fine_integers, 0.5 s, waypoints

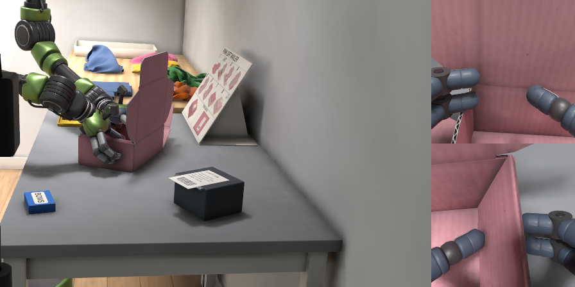R 540 -116 810, 67 -1 -75, 3 -100 4, 30, tips 0 -24 128, 12 22 130, -12 24 129. L 551 74 872, 99 5 -10, 5 -100 -1, 40, tips 0 29 129, 12 -28 131, -12 -29 131. Base. Camera 1167 -1415 1284, -26 92 -28, 95 29 7
53971,-11629,80981,29132,668,11102,2982,0,-2362,12783,1152,2216,12971,-1152,2443,12945,55087,7365,87242,-22983,-483,-20891,3992,0,2893,12937,1151,-2761,13050,-1152,-2856,13066,0,0,0

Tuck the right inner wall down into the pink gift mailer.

53996,-11869,80828,29008,746,11072,919,0,-1683,12564,1152,1770,12863,-1152,1998,12892,55104,7459,87051,-22971,-491,-20960,3972,0,2875,12979,1152,-2756,13077,-1151,-2755,13066,3,-18,-6
